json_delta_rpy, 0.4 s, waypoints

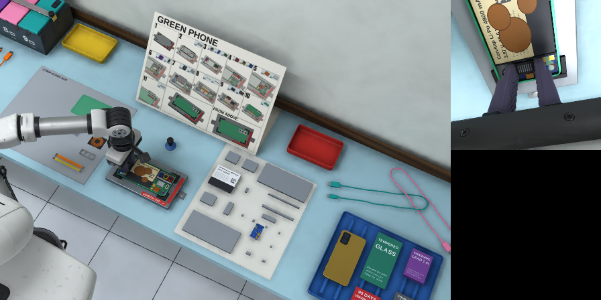R 648 34 31, 0 -1 -100, -100 0 0, 22. Base. Camera -30 -568 1627, 46 20 -86, 46 -89 4

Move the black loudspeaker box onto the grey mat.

{"arm": {"position": {"x": -0.8, "y": 0.5, "z": -1.0}, "rotation": {"roll": 0.1, "pitch": 0.0, "yaw": 0.0}, "grip": 0.15}}
